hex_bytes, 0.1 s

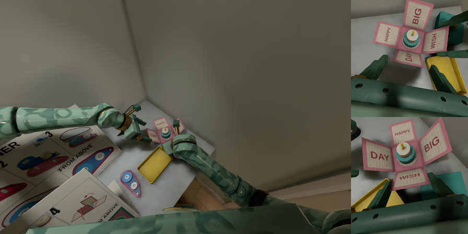R -17 535 281, -23 83 51, 91 0 42, 83. L -145 500 323, 49 84 22, 40 0 -92, 97. Base. Camera 597, 0 77 64, 100 0 0

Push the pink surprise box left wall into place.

8008008008008008004AB7D87FD85F8008008001F2800800800
